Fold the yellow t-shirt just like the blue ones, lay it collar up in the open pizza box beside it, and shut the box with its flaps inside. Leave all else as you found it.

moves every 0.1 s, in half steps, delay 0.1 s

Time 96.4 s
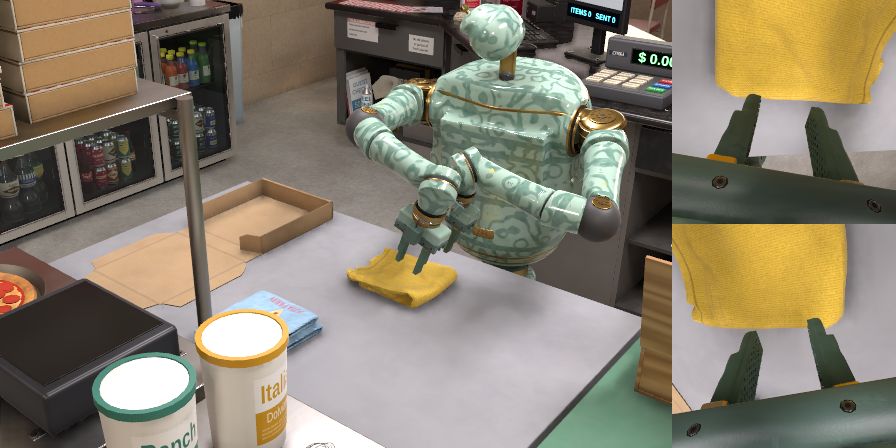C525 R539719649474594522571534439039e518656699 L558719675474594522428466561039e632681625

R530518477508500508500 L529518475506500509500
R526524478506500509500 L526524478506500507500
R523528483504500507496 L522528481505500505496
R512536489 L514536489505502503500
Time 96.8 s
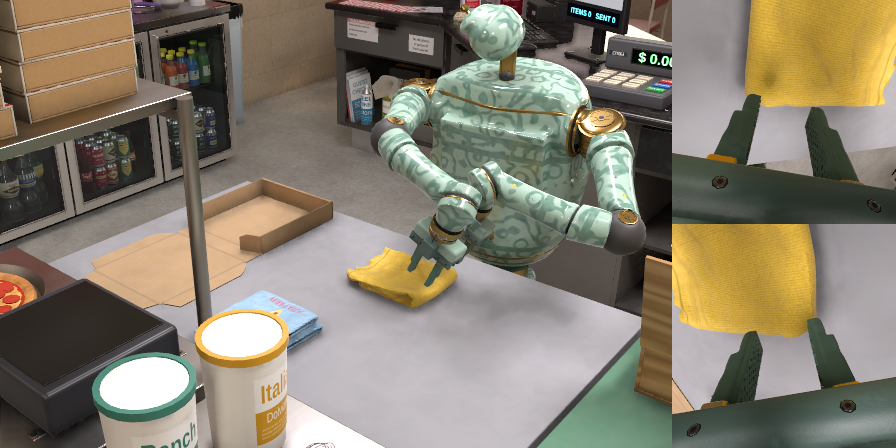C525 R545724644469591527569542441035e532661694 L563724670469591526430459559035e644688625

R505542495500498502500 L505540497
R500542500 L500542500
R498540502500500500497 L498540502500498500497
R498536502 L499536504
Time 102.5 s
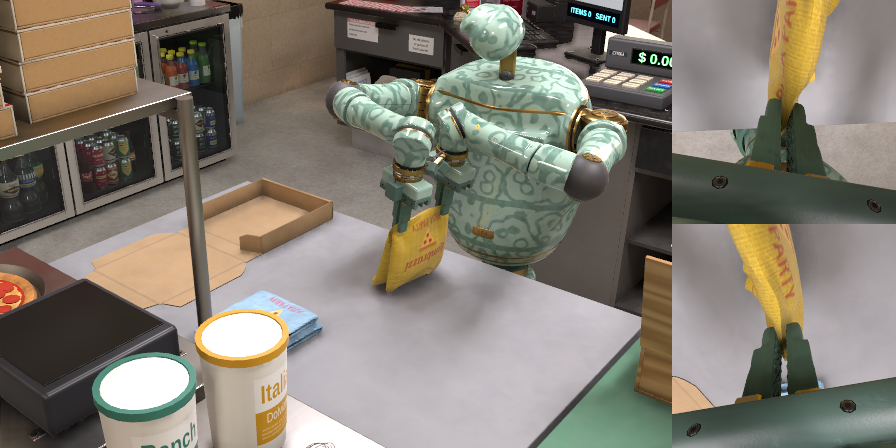C525 R532695654492599510558512420006e501640714 L557694673493599510442487580007e619652627

R485456507488528492500 L503454479488528492500
R487460507488530494500 L503460477488530494500
R487464507490530494500 L501464475489530496500
R487466505491532496500 L498466474489530496500
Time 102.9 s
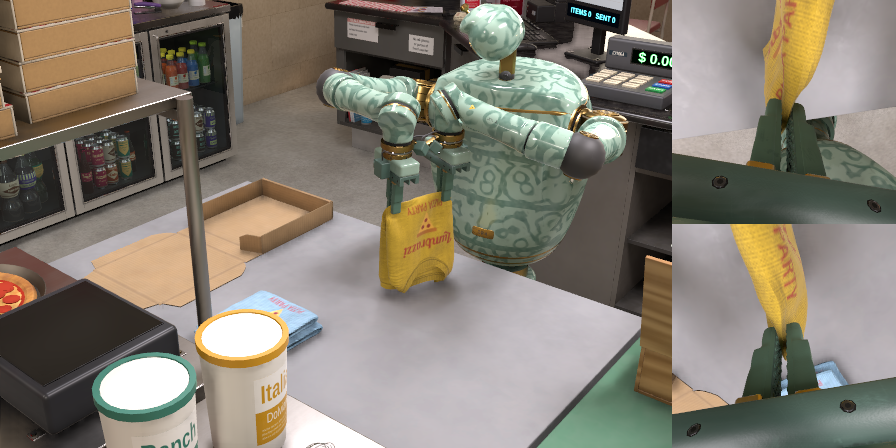C525 R529685656499600502540502409006e497635720 L557684669499600502460498592006e617644629

R487470507491530496500 L496470474491530496500e493490506
R489472507489530498500 L496474474491530496500
R489474505489530498500 L496476474489532498500
R489476505489530498500 L496476472490532500500e503484503
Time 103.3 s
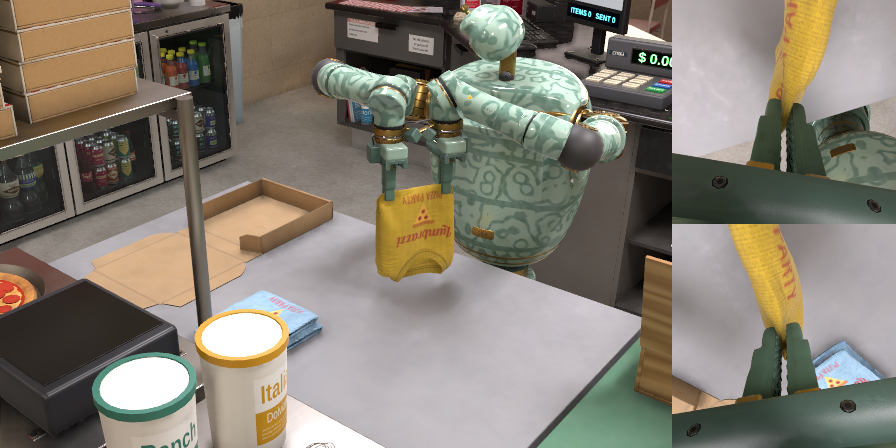C525 R526679657501600495519495402006e495631726 L556678663501600495481505598006e616641630

R491478506489532498500 L493478471490530500500e505476505
R493480506490532500500 L493480471490530500500e505476505
R492482502492530500500 L491484469490530500500e505482503
R494484499492530500500 L491484467490530500500e506490499
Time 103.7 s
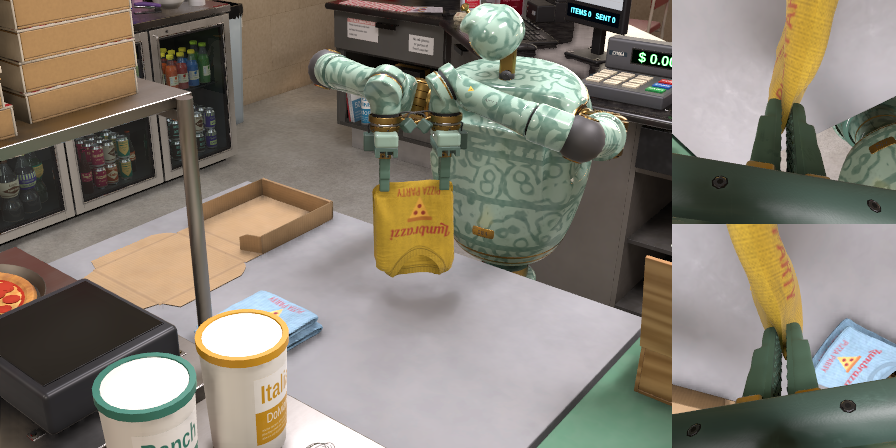C525 R524675658499599487496487401006e494627730 L555674657499599488504512599006e618637631

R493484497490532502500 L490484465490530500500e506496499
R495484497490532502500 L490484465490532502500e507500496
R497486497492530502500 L488486464491532504500e507502496
R499488494492530502500 L487488462493530504500e507508494
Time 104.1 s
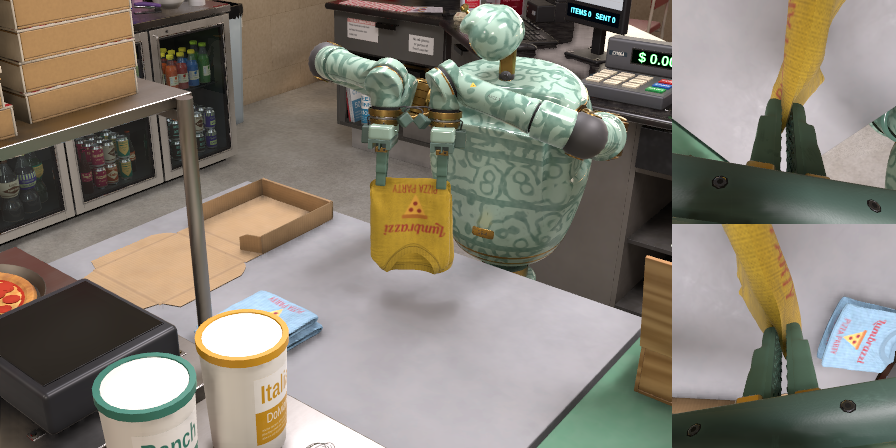C525 R523672657495598482473481405006e494623732 L553671649495598482527519595006e619637630

R498488492493528504500 L486490464492528502500e505516493
R499490494493526504500 L489494468494526501500e499520494
R499494494494522501500 L490496474495522503500
R501494496496518501500 L491494479497518503500
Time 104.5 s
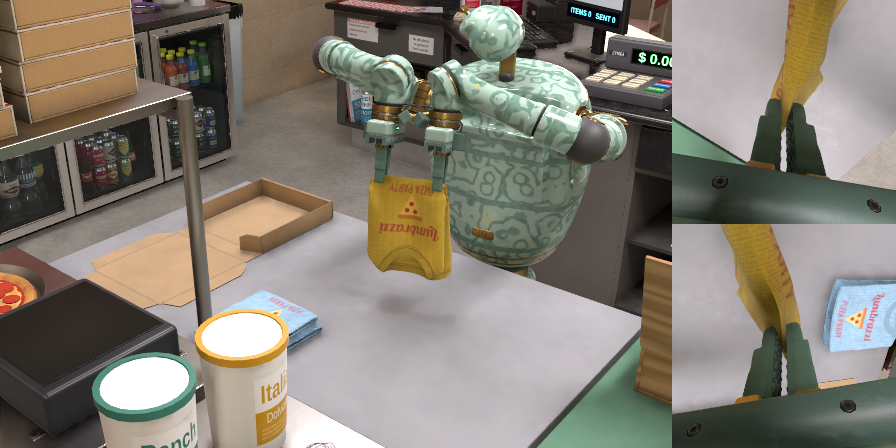C525 R522670655489597478456476414006e497620732 L550669641490597479544524586006e620640629

R502500498498512500500 L495500487496512501500
R500498498498506500500 L496500493498508500500
R500498500 L498498498
hold
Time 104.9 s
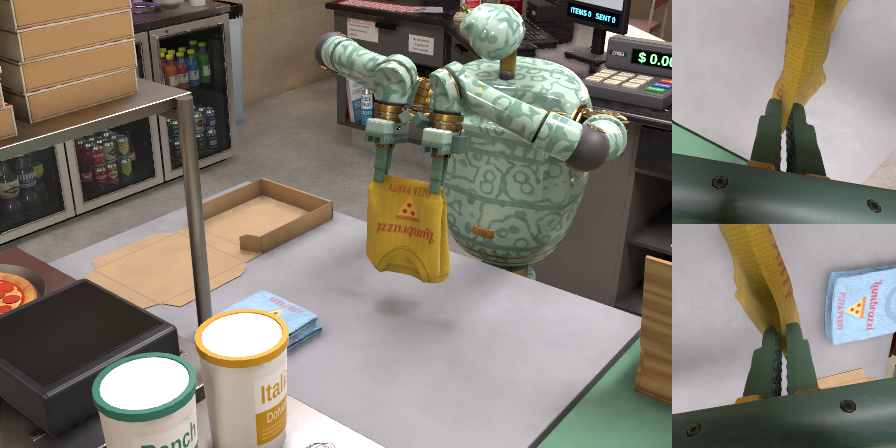C525 R522670654487597478449474418006e498619732 L548669638487597478551525582006e619643629

hold
hold
R500500502500502500500
hold
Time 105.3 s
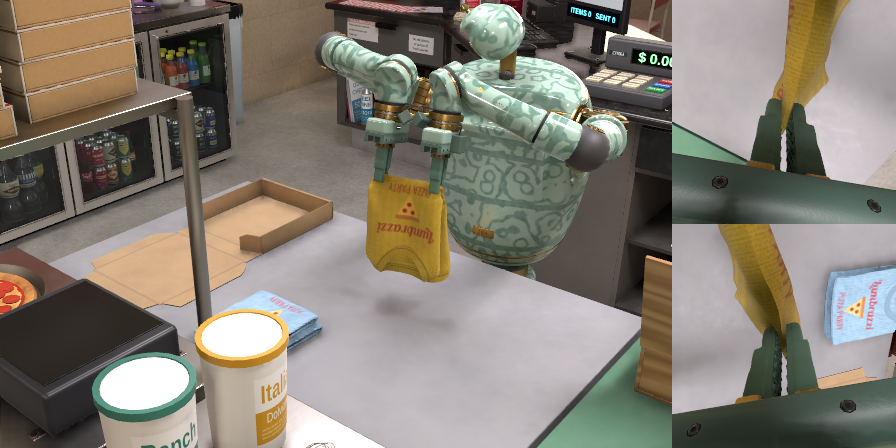C525 R522670654487597478449474418006e498619732 L548669638487597478551526582006e619643629

R502498502
hold
R500498500
hold
hold
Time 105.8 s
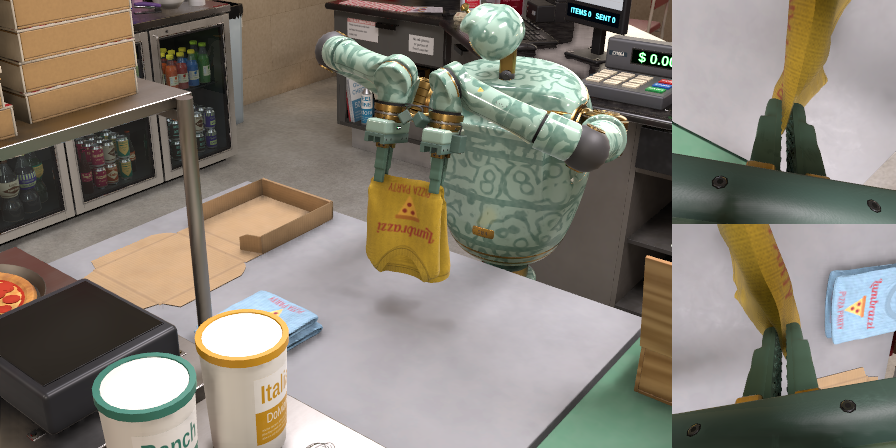C525 R522670654487597478449474418006e498619732 L548669638487597478551526582006e619643629

hold
hold
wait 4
B500497499
B500492498
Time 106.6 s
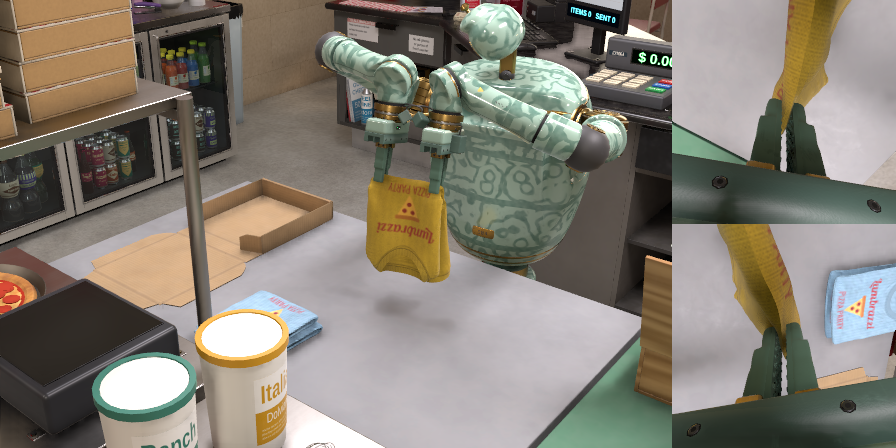C525 R522670654487597478449474418006e497619732 L548669638487597478551526582006e619643629

B499485497
B498478496
B498471495
B498465494
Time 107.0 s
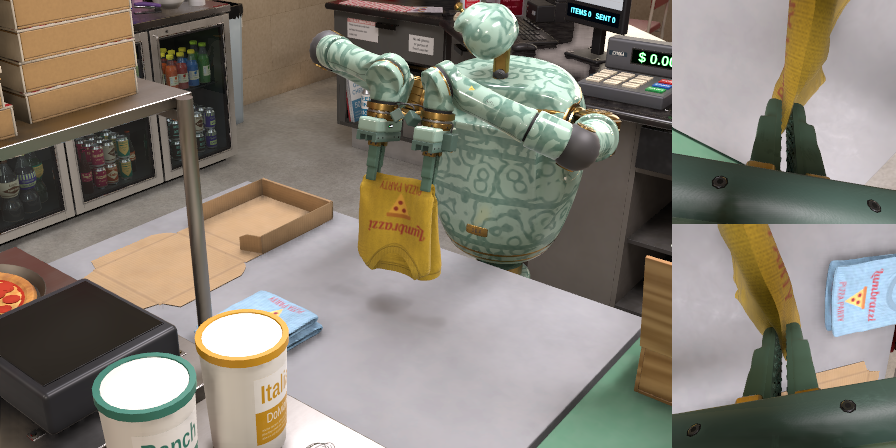C525 R516670660486597478448474418006e491619739 L542669644486597478552526582006e611643634

B498460493
B498455492
B497451491
B497447490
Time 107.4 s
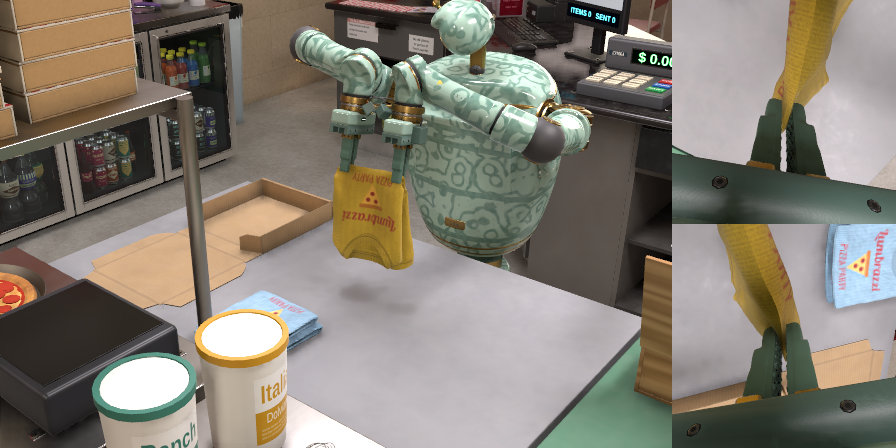C525 R500670673486597479446474420006e476619754 L525669657486597479554526580006e593643646

B497444490
B496441489
B496440489
B496438489
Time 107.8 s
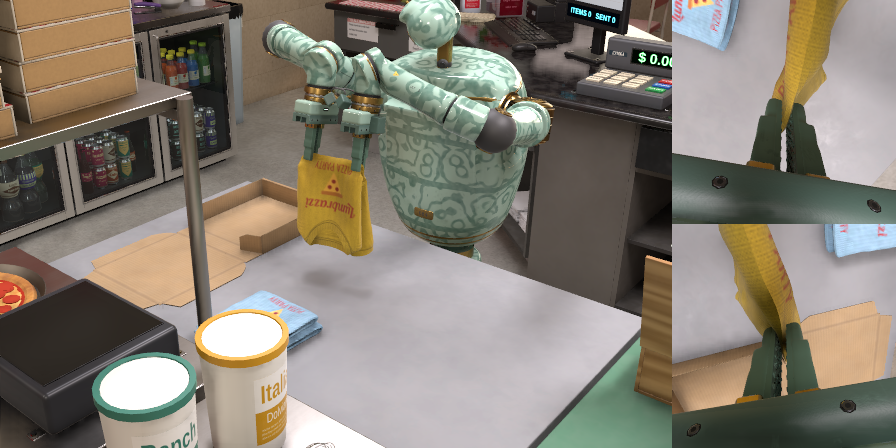C525 R479670693485597479444474421006e457619774 L504669675485597479556525579006e571643663

B496438489
B496438488
B497441489
B497442489
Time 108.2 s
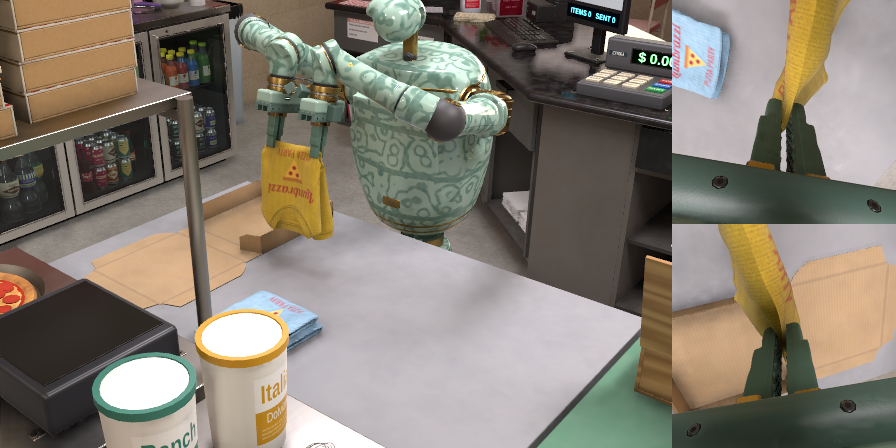C525 R456670715485597479441474423006e438619796 L481669696485597480559526577006e548643681

B497445490
B497448491
B497453491
B497458492
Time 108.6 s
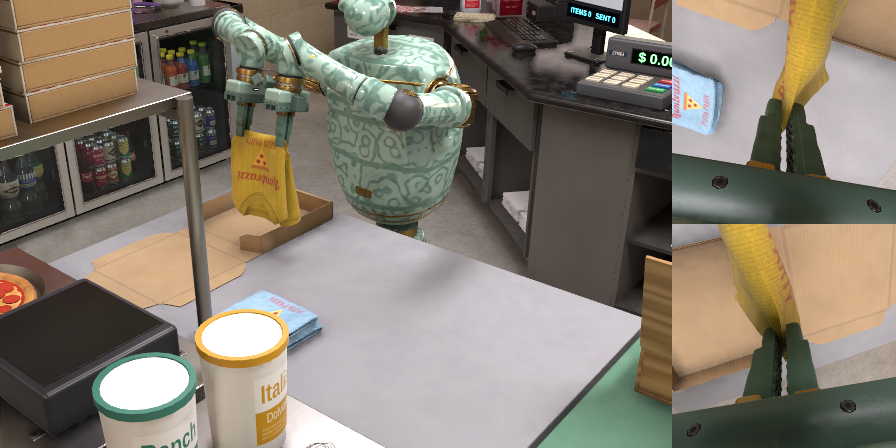C525 R438670734484597480439474425006e422619816 L461669715484597480561526575006e529642698

B498463493
B498468494
B498474495
B499481497
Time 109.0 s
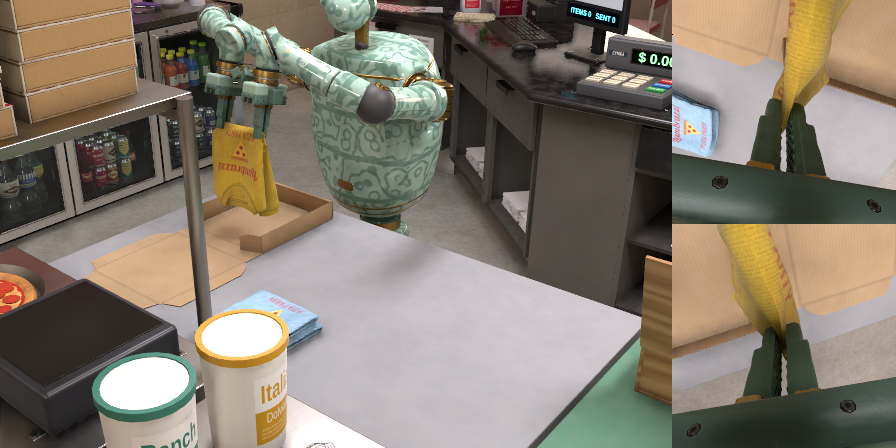C525 R426670747484597480437474426006e412619828 L449669728484597480563526574006e517642708

B500487498
hold
hold
hold
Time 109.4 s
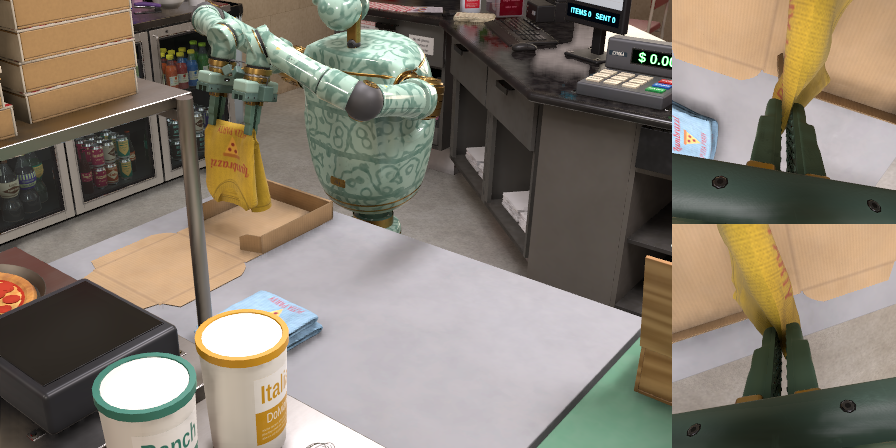C525 R422670751484597480437474427006e410619831 L445669731484597480563526573006e514642710

hold
hold
hold
hold
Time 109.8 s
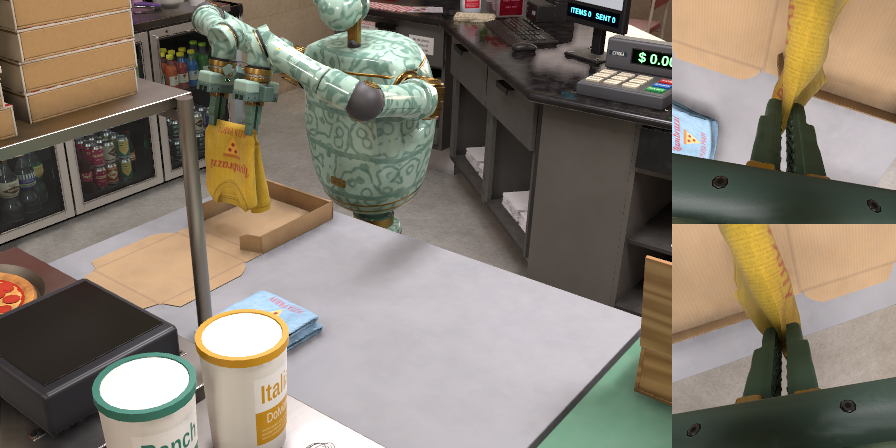C525 R422670751483597480437474427006e410619831 L446669731484597480563526573006e514643710

hold
hold
hold
hold
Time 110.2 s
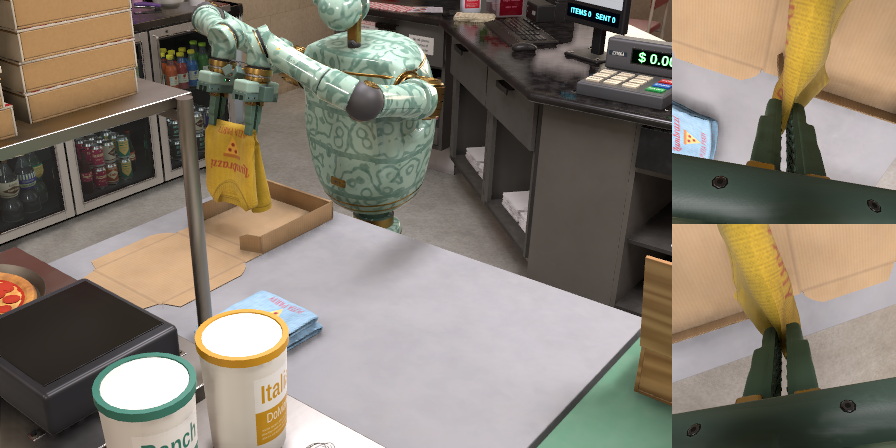C525 R422670751483597480437474427006e410619831 L446669731484597480563526573006e514643710

hold
hold
R500500498498500500500 L498500498498500500500
R494502493497500503500 L494502493497500503500
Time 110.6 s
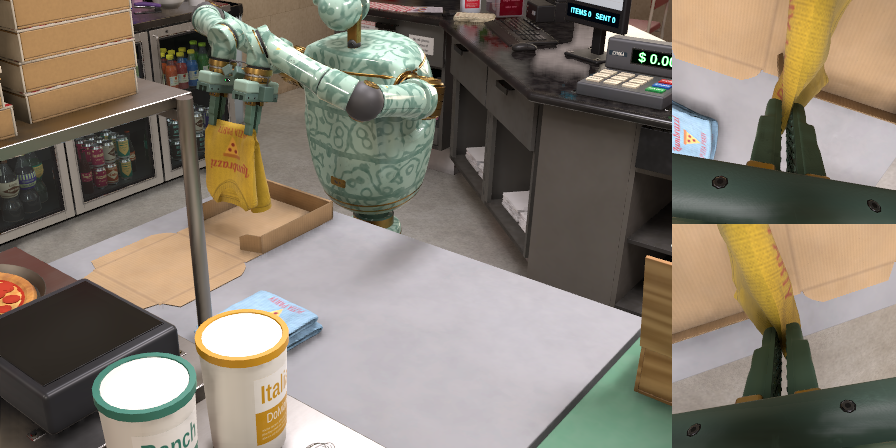C525 R422670750483597480437474427006e410619831 L445669731483597480563526573006e514643710

R489506488495500505500 L489506486495500505500
R486512483494500508500 L485512481494500508500
R483518477490500508500 L483518479490500508500
R481522478490500508500 L483522479488502509500
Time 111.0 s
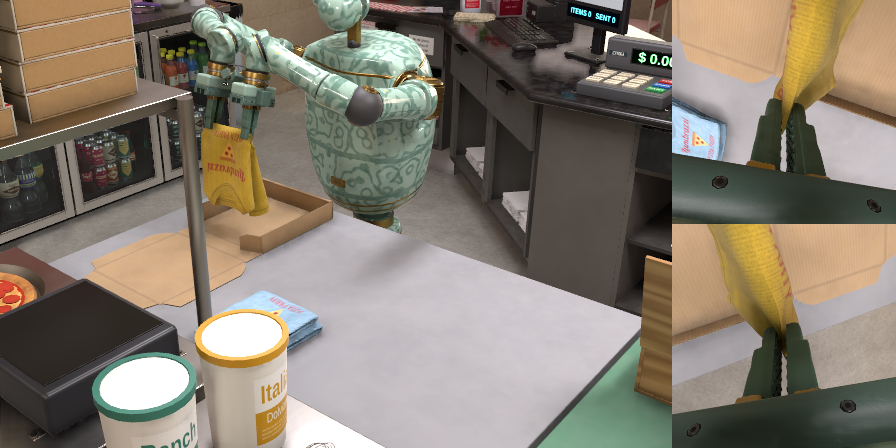C525 R419673747479595475439467428006e409621830 L442671727479595475561533572006e514647710

R483526481490500508500 L483528481490502508500
R487532487492500508500 L488534484492500508500
R492534490493502506500 L492536490493500506500
R494536493493502506500 L494536493493500506500e498542498
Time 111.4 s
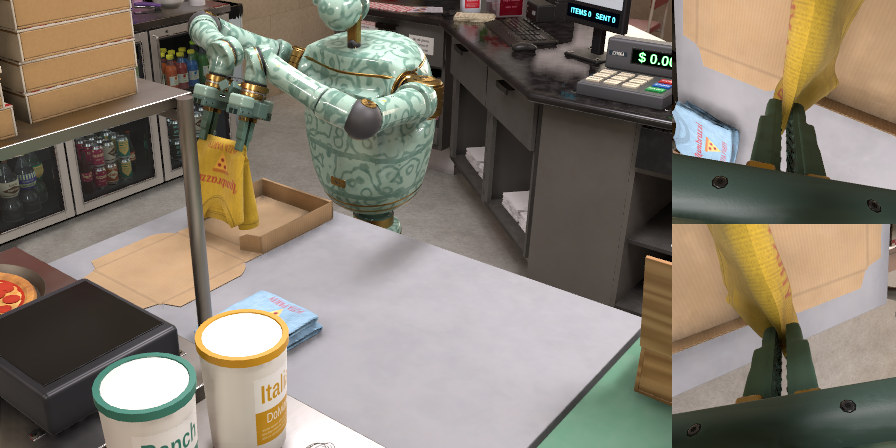C525 R416679743474592470440460430006e407625829 L439678723474592470560540570006e513655709

R498536498 L500536498e500540498
R503538503 L503536503
R508536508 L508536508
R511534514 L513534513
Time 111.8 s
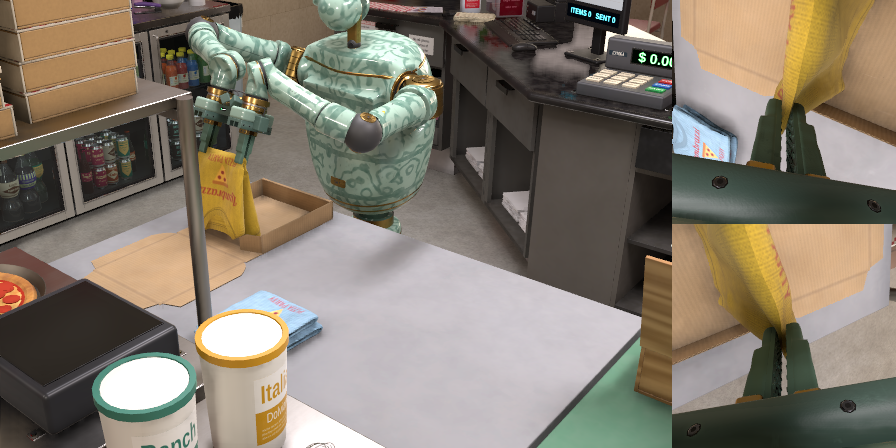C525 R416688743472591468441458431006e405629828 L440686724472591468559542569006e514662708

R517528519 L517530519
R519524522 L517524523
R522522524 L522522526
R522520526 L524520525
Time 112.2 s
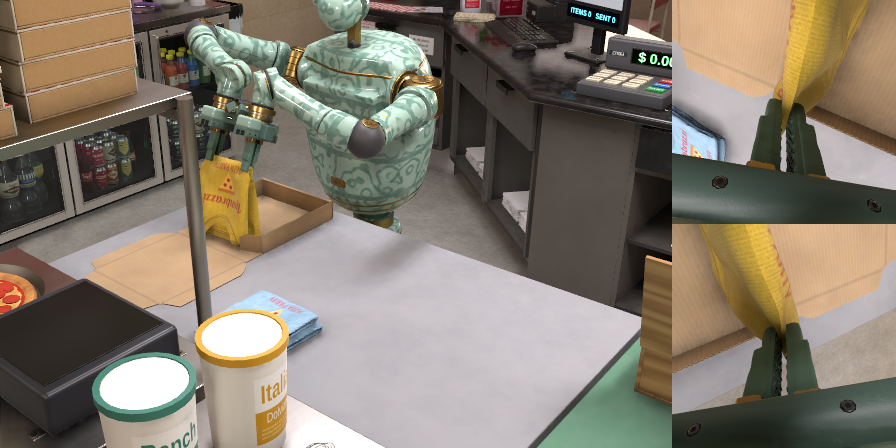C525 R420694748472591468441458431006e404630830 L443692728472590468559543569006e516665707

R522520526 L522520526
R522520526 L522520526
R522522524 L520522526e502512500
R522522524 L520524524e502514500
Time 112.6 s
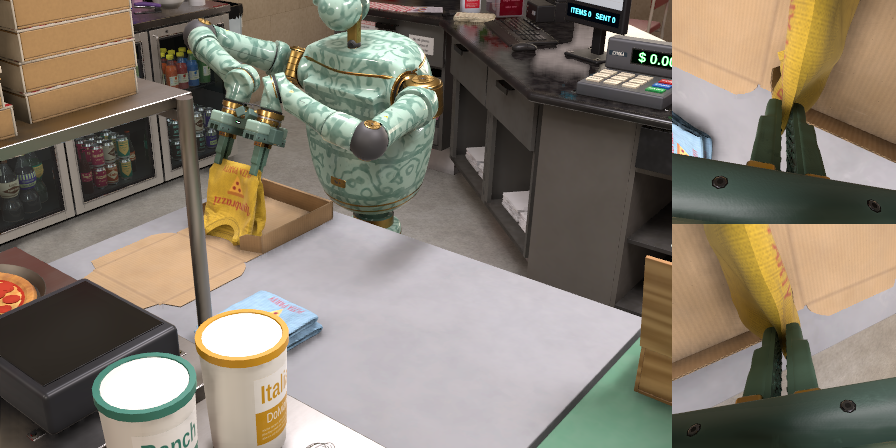C525 R425698753472591468441458432006e403631831 L448697733472590468559543569006e517666706

R522524524502498498500 L520524524502500498500e502512500
R522526524 L522524524
R520526524503500497500 L522524524503500497500
R520526524 L521526522503500497500
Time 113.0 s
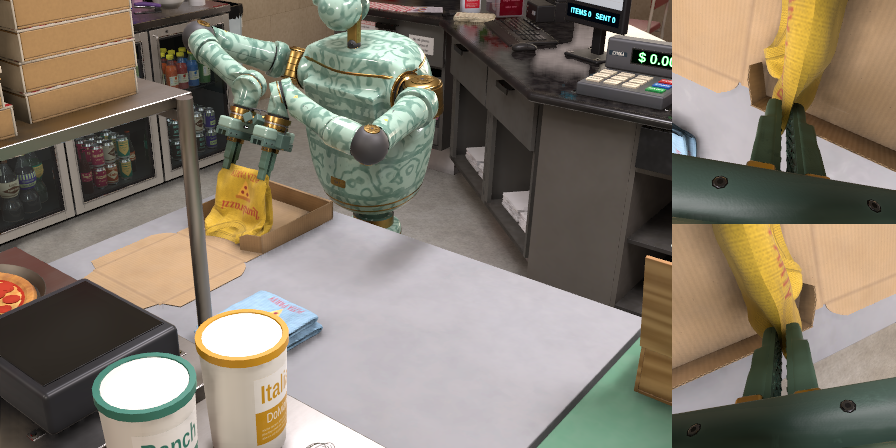C525 R429704758474591469441460430006e402632831 L452703738473591469559541569006e518668706

R521526522503500497500 L519526522503500497500
R521526522503500497500 L520526524503500495500
R519524520503500497500 L517522523
R516520517503500497500 L517518519503500497500
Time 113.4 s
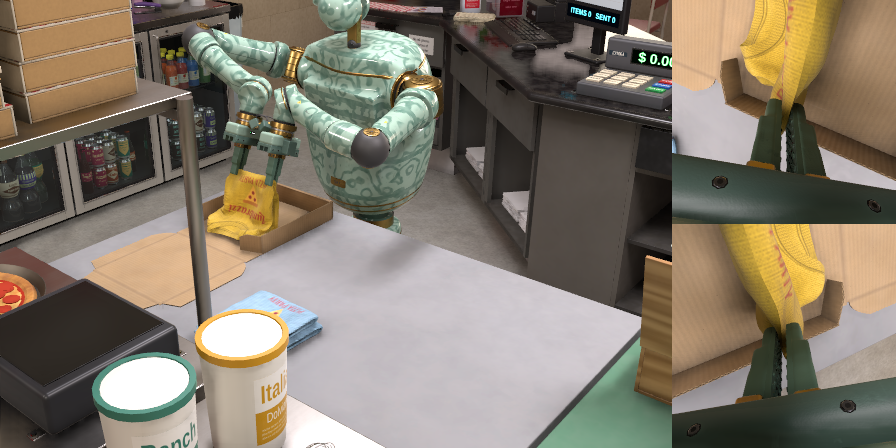C525 R433709763476593471440462430006e402634831 L456708743476593471560538570006e518670707

R511514514 L511514514
R508508508 L508508506
L503504505
hold
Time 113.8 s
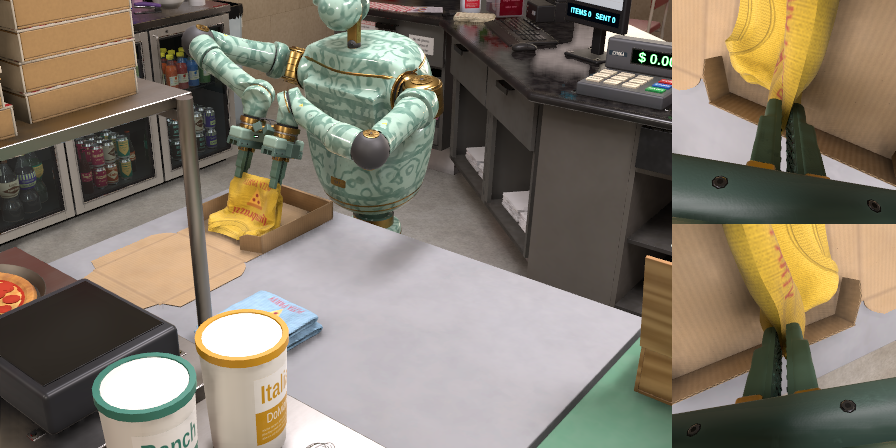C525 R435712765476593472440463429006e402635830 L458711745477593472560536571006e518671707

hold
hold
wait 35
R503502503 L502502502
R506506507502502498500 L505504505
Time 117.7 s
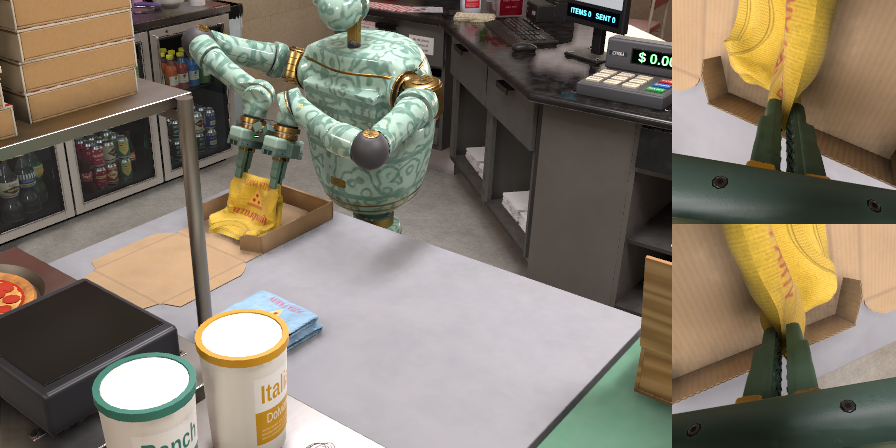C525 R435712765476593472440464429006e402635830 L458711745477593472560536571006e518671707

R508512510 L510510510502502498500
R512516516502500498500 L514516515503502497500
R517520519503500497500 L517522519503500497500e501520504
R519522520503500497500 L517522521503500497500
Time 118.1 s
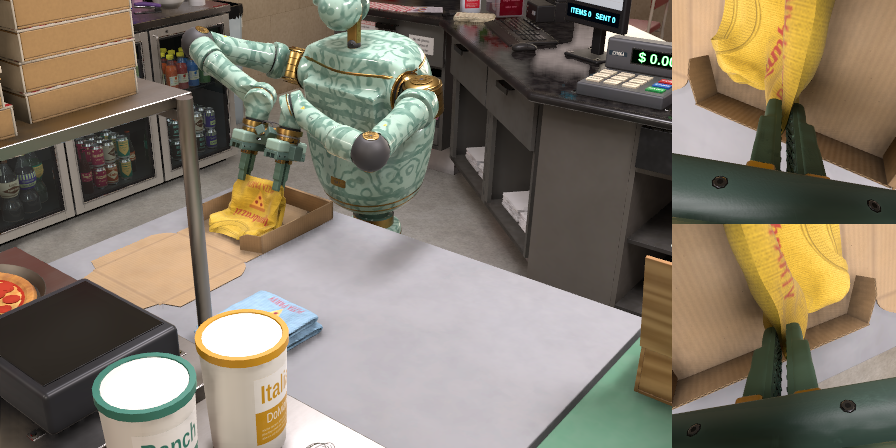C525 R437715768478594474439466429006e402636830 L460714748478594474561534571006e518674707

R521526522503500497500 L519524522503500497500
R519526522503500497500 L519524522503500497500
R519524522503500497500 L520524524505500497500
R519524522505500495500 L520524524505500495500
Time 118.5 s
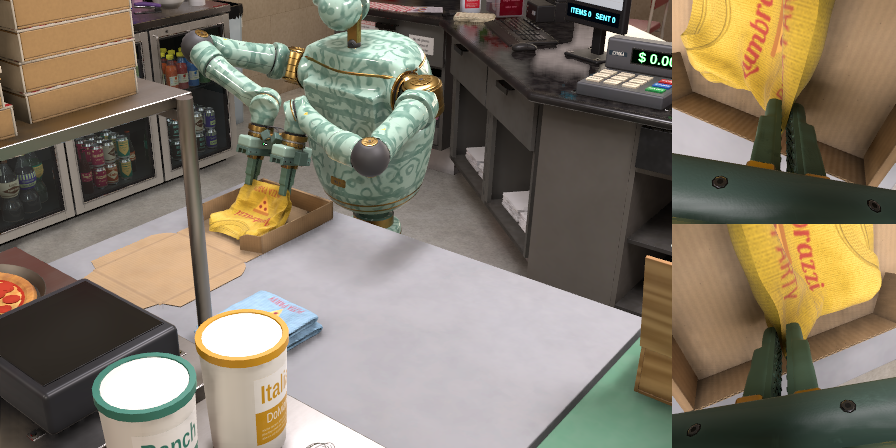C525 R441721772480595477438469428006e402638828 L464720753480595477562530572006e518677708

R519526522505500495500 L519524522505500495500
R519526522505500495500 L519526522505500495500
R519524522505500495500 L519526522505500497500
R521524522505500495500 L520524524505500497500e501526506
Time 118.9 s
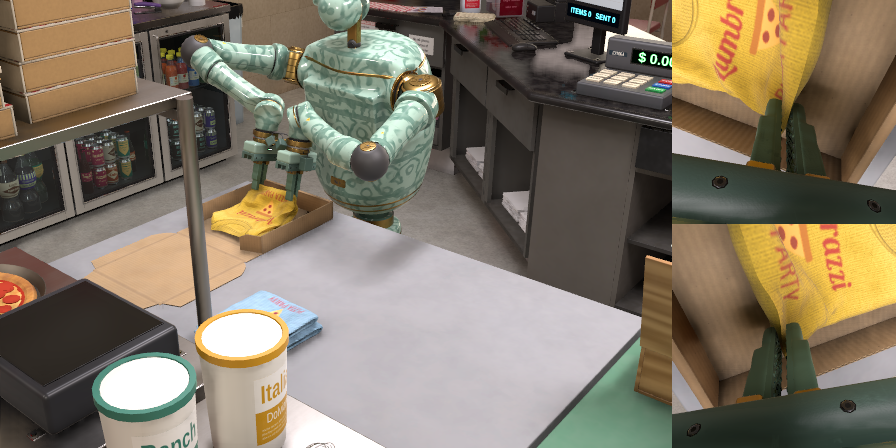C525 R445726777484597480437474427006e401642827 L468725757483597480563526574006e518680709

R521526522507500494500 L519524522505500495500
R519526522507500494500 L519526522506502492500
R517522523507500494500 L519524522509502494500
R517520521507500494500 L519522520509500494500
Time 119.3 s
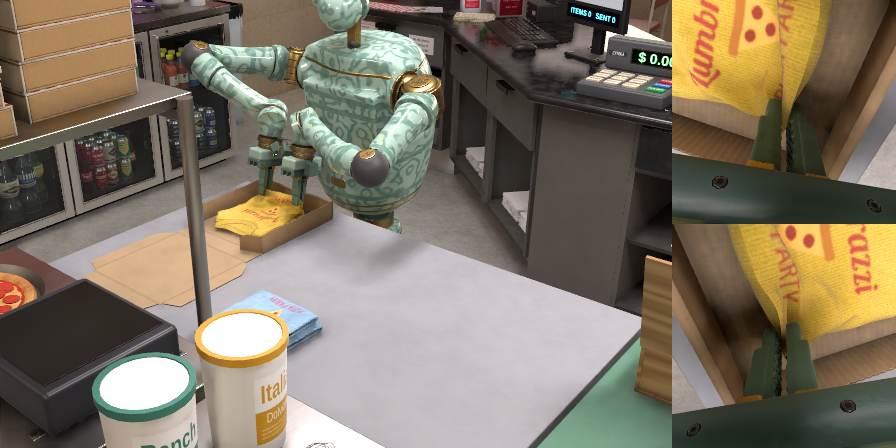C525 R449731782487598485436480425006e401645825 L472731762487598485564519574006e519685710

R516518517507500494500 L516516515507500494500
R511514512507500494500 L511512514505500495500
R506510509 L507508511
R506506507 L505506505502500498500
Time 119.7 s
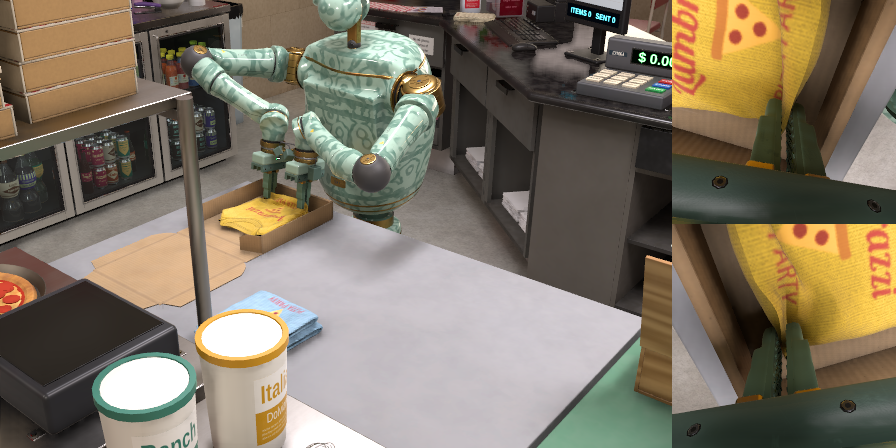C525 R451735784491599489436485425006e401648824 L475734765490599489564515575006e519687711

hold
hold
L500500502
hold
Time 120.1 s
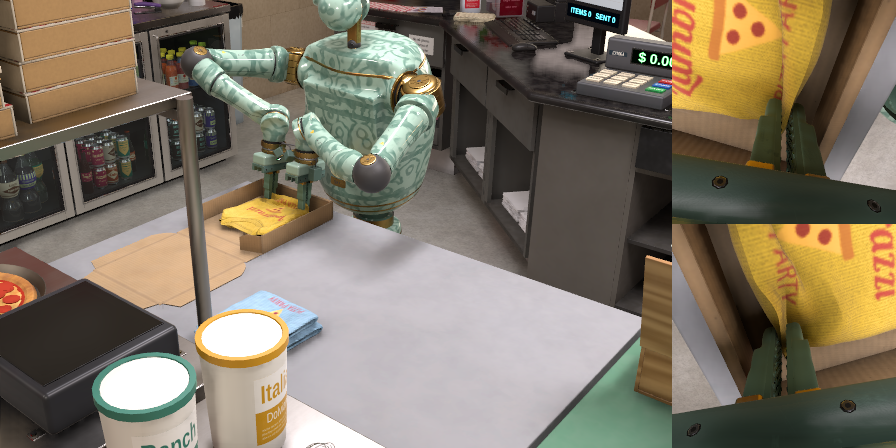C525 R452735785491599489436485425006e401648824 L475734765491599489565514575006e519688711

hold
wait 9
R500502498498500500500 L500502498498500502500
R497504495493500506500 L497502495493500506500
R494504493490502508500 L494504493488500511500
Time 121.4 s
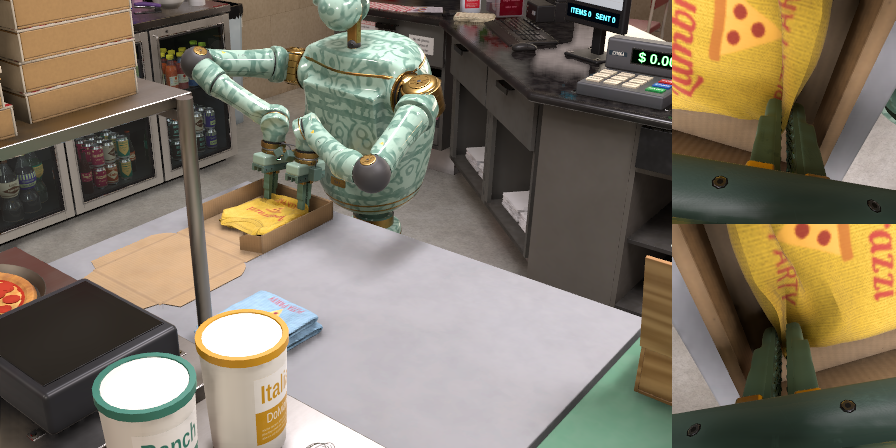C525 R452735784489598487436483425006e401648824 L475734764489599487564517575006e519688711

R492506490486500511500 L490506490487500513500e497508507
R492506490488500511500 L492506492490500508500e499510506
R492504494494500508507 L494504493493500506507
hold
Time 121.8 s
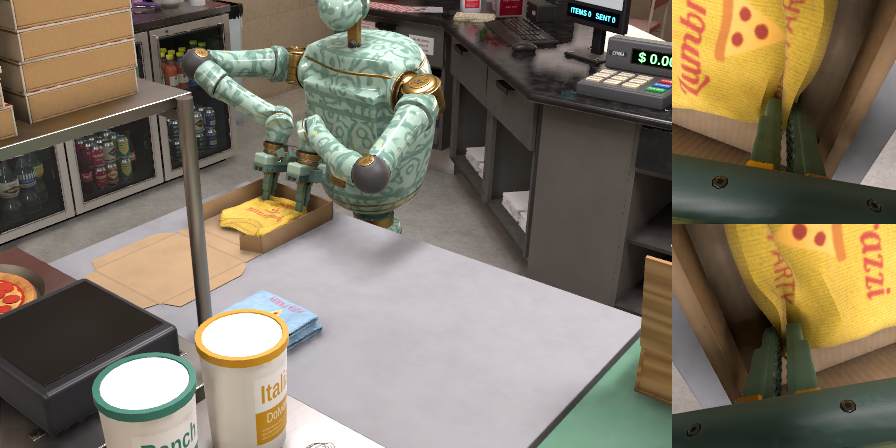C525 R450736783482596480437473427012e402649822 L473735763482596479563527573013e519689712

hold
L500498500
hold
hold
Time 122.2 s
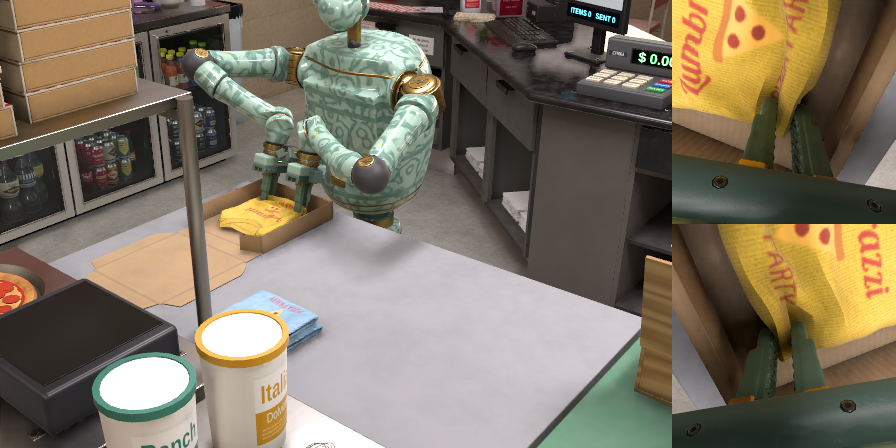C525 R450736782482596479438473427013e402649822 L473735763482596479562528573013e519689712

hold
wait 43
R500500500500500500507 L500500500500500500507
hold
R502496500500500500503 L502496500500500500503
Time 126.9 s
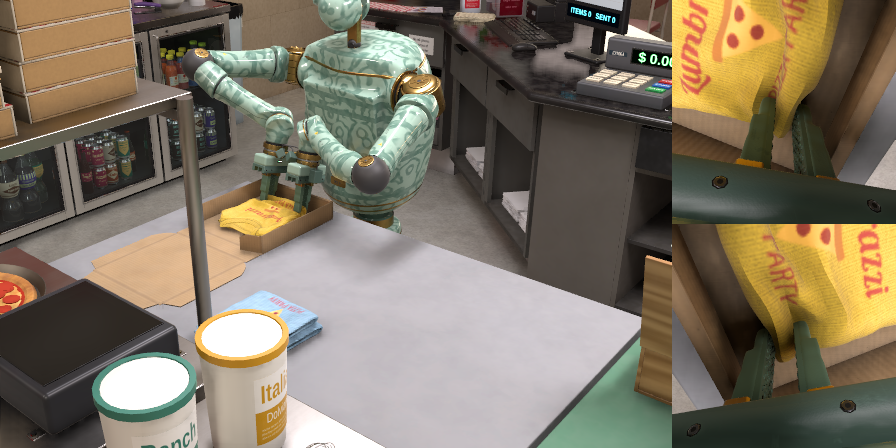C525 R450736782482596479438473427020e402649822 L473735763482596479562528573020e519689712

R505486503502500498500 L505486503502500498500
R506474507 L506474507
R506466507503500497500 L506466509503500497500
R503462505505500495500 L503462505505500495500
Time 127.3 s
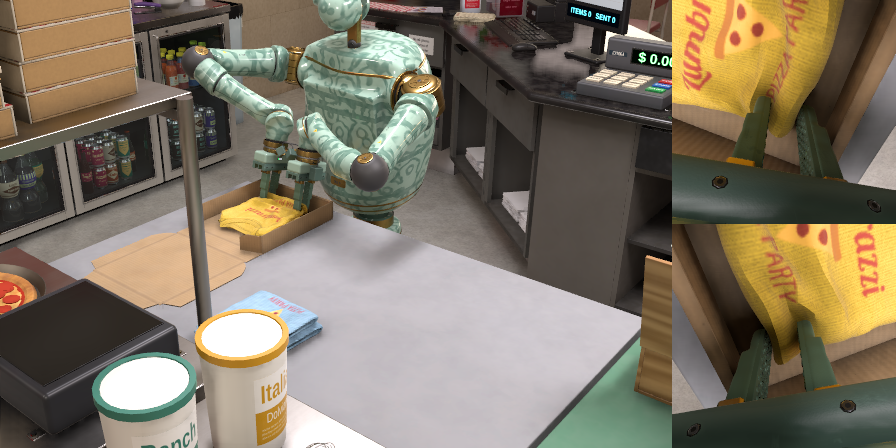C525 R450733783483597480437474427023e402645823 L474732763483596480563526573023e517684711

R498462500505500495500 L502462498507500494500
R491464498505500495500 L500462490507500494500
R487464497507500494500 L499464486505500495500
R483466498 L498466484505500497500e512482489
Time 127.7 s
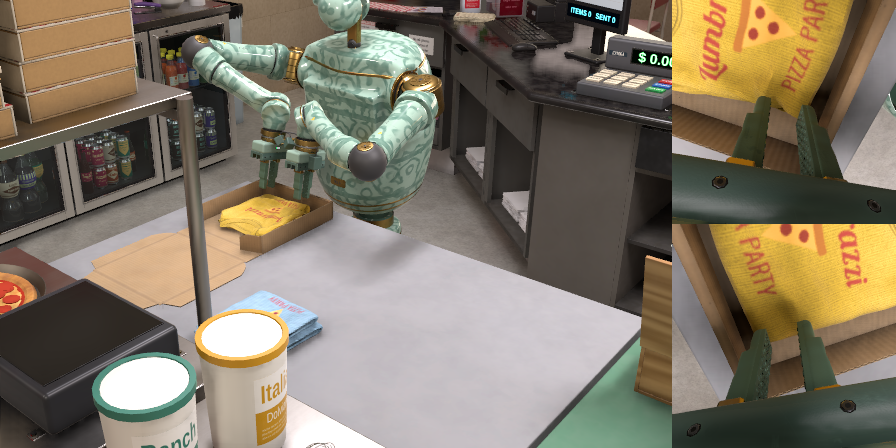C525 R449725783487598484436479426023e401639828 L474724762487598484564520574023e517677708

R479468497503500497500 L498468480505500497500e516486488
R478470495503500497500 L499470478503500497500e516482488
R474472495503500497500 L500472473502500498500e518482488
R472474496504500499500 L500474471502500498500
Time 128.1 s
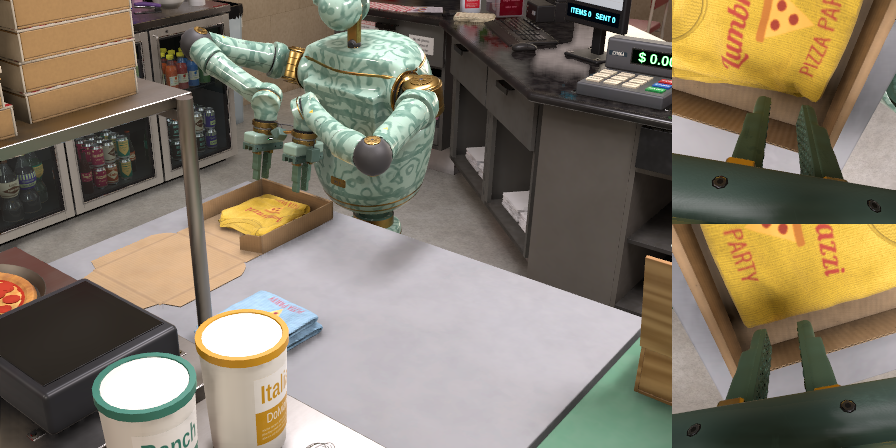C525 R445718782490599487436483425023e400636834 L473717758489599487564517575023e521673706

R470476494 L499476469502500498500
R468478495502502498500 L499478469502500498500
R466480495 L501480467
R466482495502500500500 L501482467
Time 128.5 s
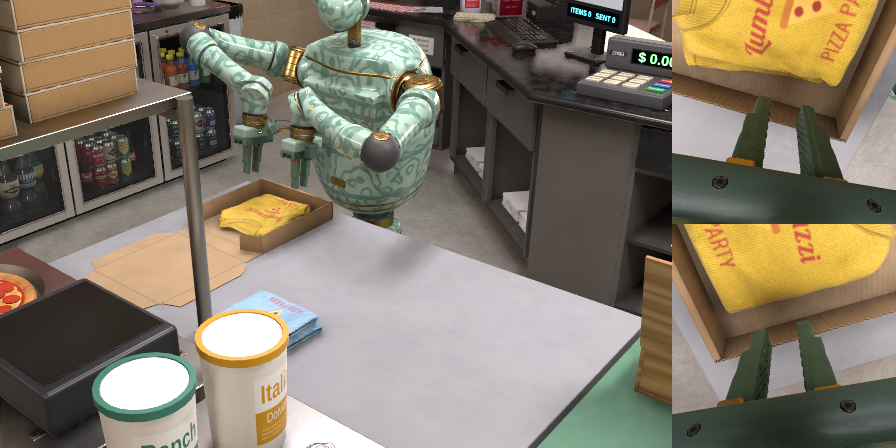C525 R438713781491599489435486425023e398635840 L473712751491599489565515575023e526671703

R470486494 L499486467502500500500
R474488495 L500490471
R481492498 L500494482
R488496501 L500494490
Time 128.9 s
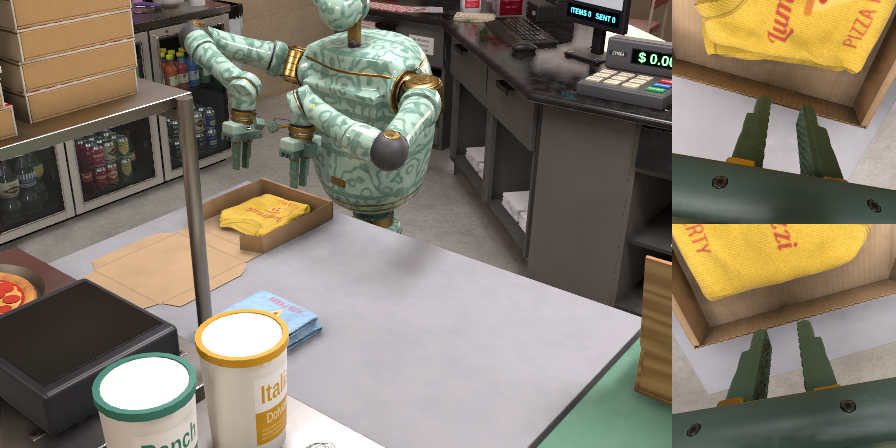C525 R432710780491599489436486425023e398634843 L473710745491599490565514575023e530670701

L501496496
hold
R500498500
hold
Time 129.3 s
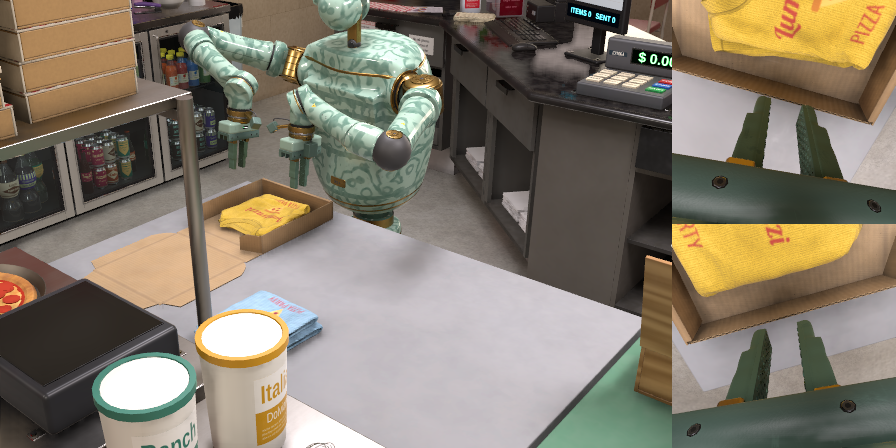C525 R431710780491599489436486425023e398635844 L473709744491599490565514575023e530670701

R500500500500500500497 L500500500500500500497
R499502496502500500497 L500502500
R496506491502500498496 L500508500502500498500
R491510486503500497500 L502512502505500495496
